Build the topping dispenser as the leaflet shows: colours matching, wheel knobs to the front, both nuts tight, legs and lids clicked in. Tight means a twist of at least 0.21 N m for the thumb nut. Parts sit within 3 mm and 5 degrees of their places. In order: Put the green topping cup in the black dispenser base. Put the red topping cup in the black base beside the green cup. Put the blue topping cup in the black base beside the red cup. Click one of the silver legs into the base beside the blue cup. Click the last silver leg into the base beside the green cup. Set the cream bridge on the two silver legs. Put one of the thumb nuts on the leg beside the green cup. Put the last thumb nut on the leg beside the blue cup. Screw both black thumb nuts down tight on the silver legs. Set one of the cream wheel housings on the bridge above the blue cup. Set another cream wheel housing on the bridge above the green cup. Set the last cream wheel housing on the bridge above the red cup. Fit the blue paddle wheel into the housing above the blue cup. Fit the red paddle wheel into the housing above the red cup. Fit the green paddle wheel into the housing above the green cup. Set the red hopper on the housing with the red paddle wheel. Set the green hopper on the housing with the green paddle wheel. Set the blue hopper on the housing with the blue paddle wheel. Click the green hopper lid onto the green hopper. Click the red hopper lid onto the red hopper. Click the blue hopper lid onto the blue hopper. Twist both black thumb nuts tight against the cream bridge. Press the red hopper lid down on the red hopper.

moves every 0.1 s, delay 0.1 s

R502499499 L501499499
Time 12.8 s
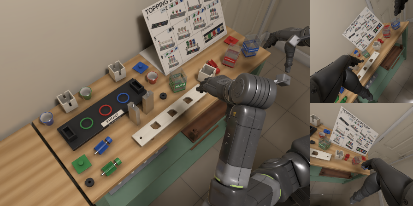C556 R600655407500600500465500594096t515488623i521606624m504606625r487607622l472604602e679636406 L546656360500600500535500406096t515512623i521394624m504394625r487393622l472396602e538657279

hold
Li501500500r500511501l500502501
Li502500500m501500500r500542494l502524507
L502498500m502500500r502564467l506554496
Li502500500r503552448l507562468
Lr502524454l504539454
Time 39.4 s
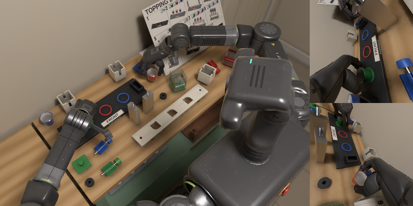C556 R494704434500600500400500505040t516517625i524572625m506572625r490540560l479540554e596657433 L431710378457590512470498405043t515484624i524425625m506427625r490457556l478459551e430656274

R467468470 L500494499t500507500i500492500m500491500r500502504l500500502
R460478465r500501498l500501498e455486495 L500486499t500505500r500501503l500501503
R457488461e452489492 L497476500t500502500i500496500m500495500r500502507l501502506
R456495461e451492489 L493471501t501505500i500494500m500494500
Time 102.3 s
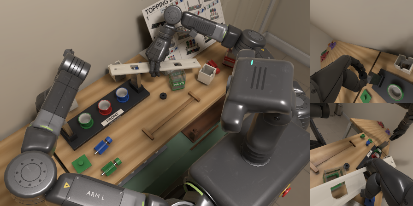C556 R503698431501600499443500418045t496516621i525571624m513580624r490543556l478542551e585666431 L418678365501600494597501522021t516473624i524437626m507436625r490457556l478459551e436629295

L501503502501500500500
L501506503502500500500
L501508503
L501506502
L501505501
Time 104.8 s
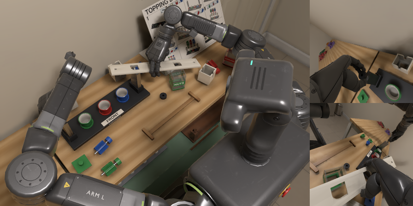C556 R503698431501600499443500418045t496516621i525571624m513580624r490543556l478542551e585666431 L418682366501600496597500523020t515472624i525437626m506436625r490457556l478459551e436630295

hold
hold
hold
R501500507498503499500
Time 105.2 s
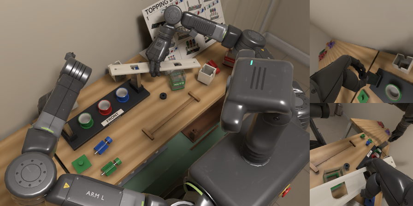C556 R503698431501600499443500418045t496516621i525571624m513580624r490543556l478542551e585666431 L418682366501600496597500522020t515472624i525437626m506436625r490457556l478459551e435631295

R500500507498499499500
R499500507498494499500
R499499505499491499500
R499498504499489499500t512521499i499493500 L501499500
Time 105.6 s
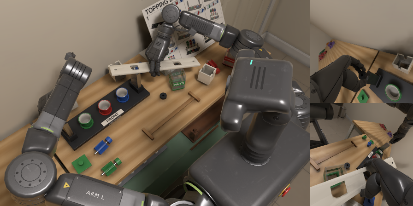C556 R503698432501600499449499414045t498516622i524571624m512579624r490543556l478542551e582666431 L418682366501600496597500522020t515472624i525437626m506436625r490457556l478459551e435631295

R500497503499488499500t509521498m496485497
R500496502499488499500t506520498m497487498
R500495501499490499500t505523497i498492499m498487498
R500494499499494499500t505533492i498486496m498484496l500500501 Lt504473490i496515494
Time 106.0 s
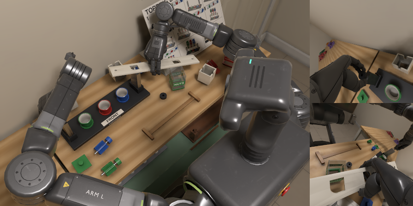C556 R502697433502600499467499406041t502517623i524570625m509574624r490543556l478542551e574664429 L418682366501600496597500522020t514472624i525437626m506436625r490457556l478459551e435631295

R501494499t505535491i498485496m498484496
R501495499500500500500t505533491
Rt506529492
R501499500i498490498l501500500
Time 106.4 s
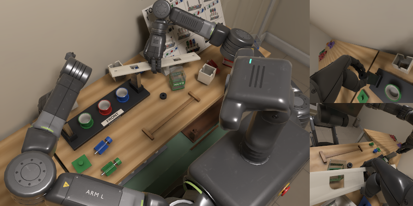C556 R502696433502600499470499404029t498523621i524565624m508569622r490543556l478542551e573663429 L418682366501600496597500522021t516472624i524437626m506436625r490457556l478459551e435631294

hold
hold
R501493500 L501496500
R501487500t507527493m499489498 L501493500
R501482499 L501491500
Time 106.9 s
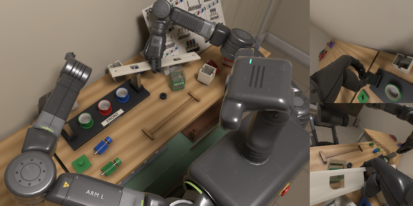C556 R502695433502600499470499404029t497524621i524566624m508569622r490543556l478542551e573663429 L418682366501600496597500522021t516472624i524437626m506436625r490457556l478459551e435631294

R501481499e497488500 L501491499
R501479499 L501491499
R501478499 L501491498
R500479498t509526494m498489497 L501493499
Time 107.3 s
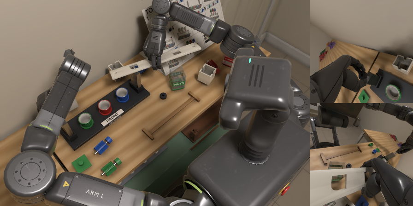C556 R502690433503600500470501404028t494524620i524564624m509569623r490543556l478542551e573659429 L418679366501600496597500523021t516472624i524437626m506436625r490457556l478459551e436629294

R501484499t507525493i498488497m498488497 L501496499
R501491499m498490498
Ri499490497
R501498500499500500500i499492498
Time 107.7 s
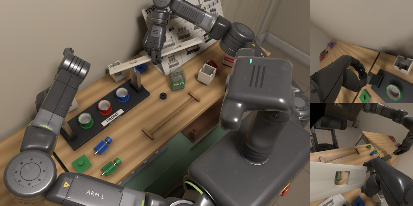C556 R502684433503600498470499405019t498527620i523559623m508563622r490543556l478542551e572657429 L418678366501600496597500522021t516472624i524437626m506436625r490457556l478459551e436629294

hold
R501499499 Lt502473490
Rt506528491i499494498
hold
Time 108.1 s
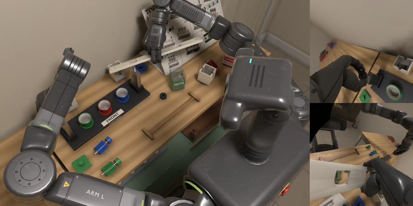C556 R502684433503600498470499405019t497527620i523559623m507562622r490543556l478542551e571657429 L418678366501600496597500522021t516472624i524437626m506436625r490457556l478459551e436629294

hold
L501499499
R500499499t507527492i499494499 L501499498
L501498497
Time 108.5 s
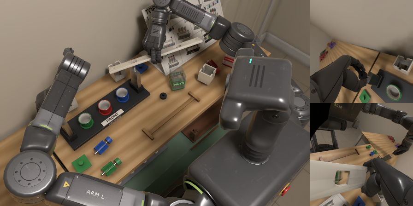C556 R502684433503600498470499405018t496527620i523559622m507562622r490543556l478542551e571657429 L418678366501600496597500522021t515472624i524437626m506436625r490457556l478459551e436629294

L501498498
hold
hold
R502494499500500503500 L500491498
R502489499499500506500 L498482495e504488497
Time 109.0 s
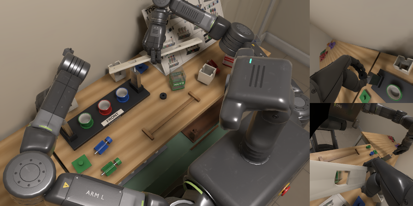C556 R502684433503600498470499405019t496527620i523560623m507562622r490543556l478542551e571657429 L418678365501600496597500522021t515472624i524437626m506436625r490457556l478459551e436629294

R503483500498500509500 L491477484e504483485
R503480500497500510500 L484480471e501487473
R503480499497500510500 L476486459e496498461
R503484497497500509500 L472493453e495505457
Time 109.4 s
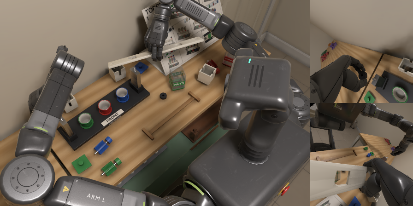C556 R502679433493600495470494405019t496527620i523560623m507562622r490543556l478542551e574657430 L414671361501600496597500522021t515472624i524437626m506436625r490457556l478459551e437624288

R504491492498497506500 L469498450
R505499486499493502500 L470501451
R509506477500490500500 L473502456t501473491
R512510469500489500500 L476503460
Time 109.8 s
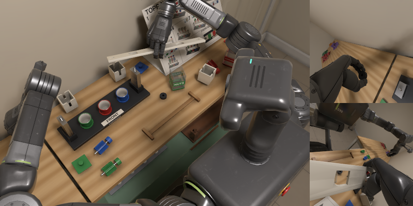C556 R503676430485599492475489404019t496527620i523560623m507562622r490543556l478542551e577658430 L403670343501600496597500522021t515472624i524437626m506436625r490457556l478459551e435627271

R514511464500490500500e513512502 L483502469
R514512463500490500500e513511502 L489501478
R514513463500491500500m499493499 L495500489
R514516464499491500500 L498499496
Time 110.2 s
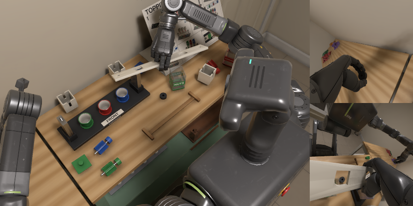C556 R508681416487599491489490401019t496527620i523560623m507562622r490543556l478542551e583663431 L395671329501600496597500522021t513473624i523438625m506436625r490457556l478459551e435633259

R514516465499492500500
R513517466499492500500
R513519466500491500500 Lt504472490i498514495
R513522467500491500500
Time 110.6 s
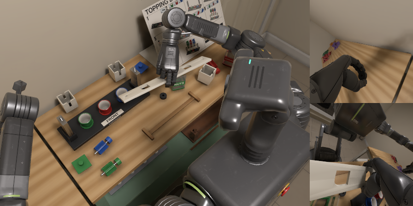C556 R512687404488599489499489401019t496527620i523560623m507563623r490543556l478542551e585668431 L395671329501600496597500522021t513473624i523438625m506436625r490457556l478459551e435633259

R512526470499490500500e504514497
R510529474499490500500
R507530482499492500500
R505530489500495500500
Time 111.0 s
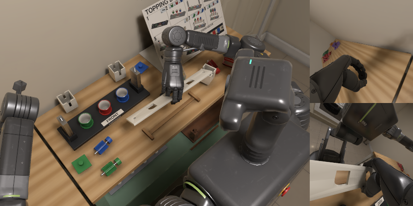C556 R516698392490599488513489401019t496527620i523560623m507563623r490543556l478542551e587675430 L395671329501600496597500522021t514473624i524438625m506436625r490457556l478459551e435633259

R503525496
R502520499
R501511500
hold
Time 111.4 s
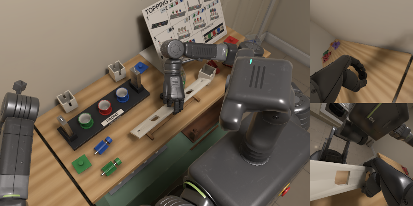C556 R517707390490599487516489402019t496527620i523559623m507563623r490543556l478542551e587679429 L395671329501600496597500522021t514473624i524438625m506436625r490457556l478459551e435633259

hold
hold
R502504500
R501510500
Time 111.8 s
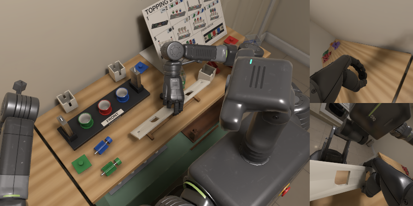C556 R517708390490599487516489402019t496527620i523559623m507563623r490543556l478542551e588680429 L395671329501600496597500522021t514473624i524438625m506436625r490457556l478459551e435633259

R501516501 Lt505472490
R501516501
R501515500
R501512500m499491497
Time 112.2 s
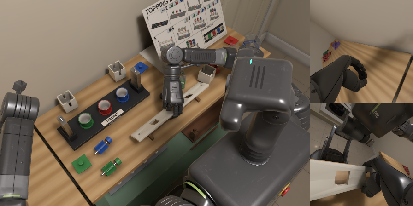C556 R517715390490599487516489402019t496527620i523559623m507563623r490543556l478542551e588683428 L395671329501600496597500522021t515473624i524438625m506436625r490457556l478459551e435633259

R501510500
R501508500t505521495i499495499m500493498
R501504500t501507499i500498500m500498500
Rt500499500i500501500m500501501
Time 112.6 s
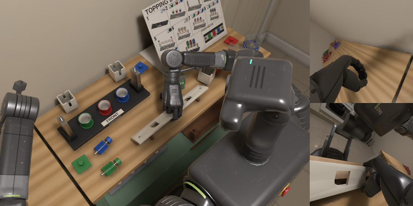C556 R516718390490599487516489402020t496526620i523560623m508562622r490543556l478542551e589684427 L395671329501600496597500522021t515473624i524438625m506436625r490457556l478459551e435633259

Rt500499500i500501500m500503501
Rt501500500i500502500m500503501
Rt500500499i500503500m500504501
Rt500499499i500503500m500505501
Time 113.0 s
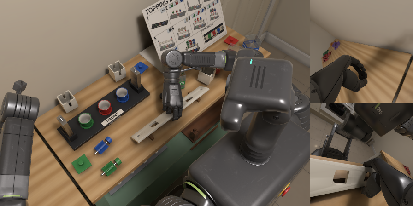C556 R516718390490599487516489402025t496523621i523562623m508564622r490543556l478542551e589684427 L395671329501600496597500522021t515473624i524438625m506436625r490457556l478459551e435633259

Rm500505501
Rt500498500i500502500m500505501
R501498499501499499500t510492503i500510502m499511502r500498503l500499501
R501498499503498498500t517490504i500512502m498513502r500497504l501498505e495494502
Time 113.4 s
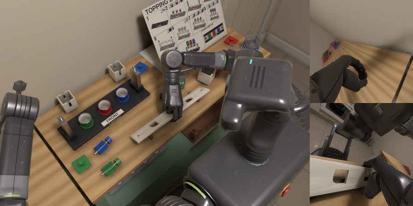C556 R516719390490599487516489402031t496522620i523565623m508570623r490543556l478542551e589684427 L395671329501600496597500522021t515473624i524438625m506436625r490457556l478459551e435633259

Rt518493504i500513502r500498506l500499504
Rt518495503i500509501l500499503
Rt516497502i500506500l500500502
Rt515495501m500503500r500500502
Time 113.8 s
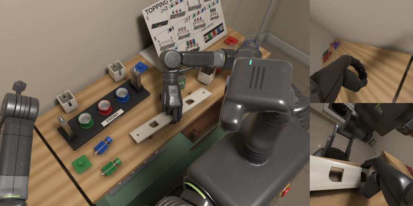C556 R516717390491599490518492402053t512514624i523581626m506582625r490540562l478540556e587682428 L395671329501600496597500522021t515473624i524438625m506436625r490457556l478459551e435633259

R503502501501500498500t514489501i500506500m500509500r500500502l500500502
R502501500503499496500t512485500i500508500m500512500r500500502
R502501500505498495500t509485499m500510499r500500502l500500502
R501500499505498496500t504489499i500503500r500500502
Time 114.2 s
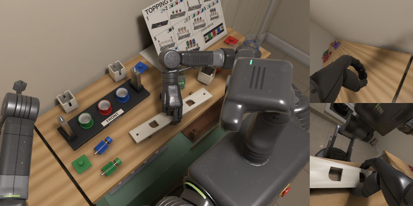C556 R516717390495600494519495402075t524501625i524589626m506593625r490540565l478540558e585681428 L395671329501600496597500522021t515473624i524438625m506436625r490457556l478459551e435633260

R501498499504498496500t500494499m500498500l501500501
R500496498504498497500t494496500i500506500m500501501
Rt491495500i500512500m500506501l501499501
Rt492492499i500515499m500513500
